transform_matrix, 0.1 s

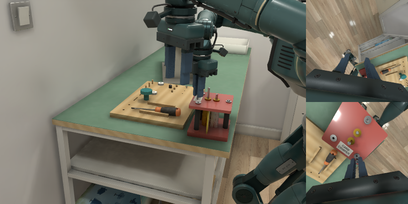R 382 45 955, -1 0 -100, -73 68 0, 10. L 423 345 1105, 0 0 -100, 69 -73 0, 46. Base. Camera 351 989 1310, 18 -90 -39, -98 -20 1
right matrix: -0.678 -0.735 -0.006 0.382 -0.735 0.678 -0.003 0.045 0.006 0.003 -1.000 0.955; gripper: 0.010
left matrix: 0.726 0.687 0.001 0.423 0.687 -0.726 -0.005 0.345 -0.002 0.004 -1.000 1.105; gripper: 0.046
base: 0.000 0.000 0.000

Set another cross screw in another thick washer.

right matrix: -0.667 -0.745 -0.005 0.382 -0.745 0.667 -0.001 0.047 0.005 0.003 -1.000 0.951; gripper: 0.000
left matrix: 0.726 0.687 0.001 0.423 0.687 -0.726 -0.005 0.345 -0.003 0.004 -1.000 1.105
